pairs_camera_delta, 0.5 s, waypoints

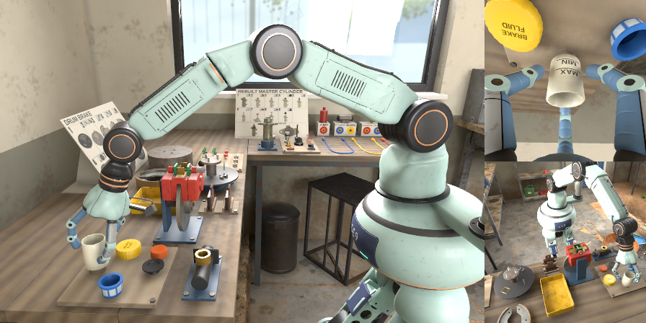R -322 188 731, -34 91 25, -32 14 -94, 62, tips 0 -39 147, 34 19 147, -34 20 147. Base. Camera 486, 0 -95 -32

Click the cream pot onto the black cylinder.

position x=+0 y=+0 z=+0 grip=-30 thumb thumb_x=+0 thumb_y=+11 thumb_z=+0 index index_x=-10 index_y=-6 index_z=+0 middle middle_x=+9 middle_y=-5 middle_z=+0 | base forward=+0 left=+0 turn_left=+0.0
